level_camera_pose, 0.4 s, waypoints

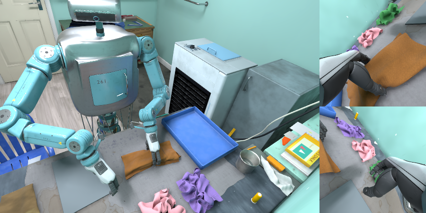R -140 717 357, -1 100 0, 79 1 -62, 45, tips 15 17 124, 21 77 125, 4 77 125. L 32 798 559, 2 100 -3, -44 3 90, 82, tips 15 2 125, 21 -95 126, 4 -95 126. Base. Camera 814, 6 64 77, 100 -9 0
R465679339499600500579501438045t500500500i500500500m500500500 L508700390502600497456503590082t500500500i500500500m500500500 B500500500

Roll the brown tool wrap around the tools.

R465679339499600500579501438046m500501500 L508699390499600502456498590067t500492501i500504501m500501500
